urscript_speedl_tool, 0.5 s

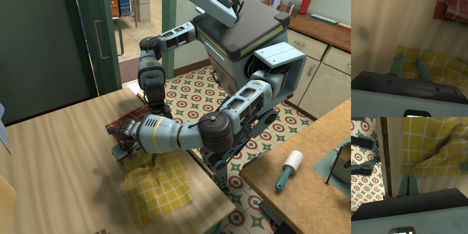R -41 750 722, 7 100 -6, -63 0 -78, 2. L -173 793 591, -15 98 16, 74 1 67, 36. Base. Camera 974, 3 68 74, 100 -4 0

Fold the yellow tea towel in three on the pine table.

speedl(in_tool([0.000, 0.000, 0.000, 0.00, 0.00, 0.00]), a=5) # right
rq_move(246) # right
speedl(in_tool([-0.003, 0.001, 0.011, 0.00, -0.01, 0.00]), a=5) # left
rq_move(172) # left
set_base([0.000, 0.000, 0.000])
